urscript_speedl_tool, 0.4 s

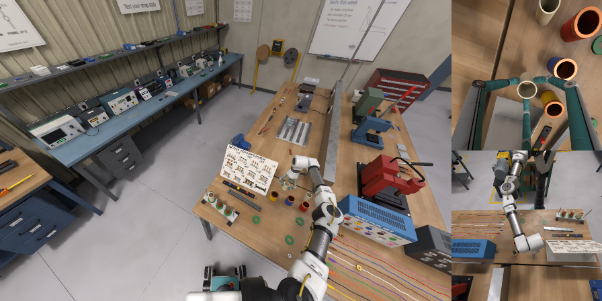R 466 1042 604, 0 100 1, -63 1 -78, 36, tips 0 -24 198, 21 12 199, -22 12 199. Base. Camera 1136, 0 73 68, 100 1 0

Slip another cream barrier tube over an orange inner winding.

speedl(in_tool([-0.121, 0.168, -0.080, 0.00, 0.00, 0.00]), a=5)
rq_move(224)
set_thumb([0.000, 0.000, 0.000])
set_index([0.000, 0.000, 0.000])
set_middle([0.002, 0.000, -0.001])
set_base([0.000, 0.000, 0.000])
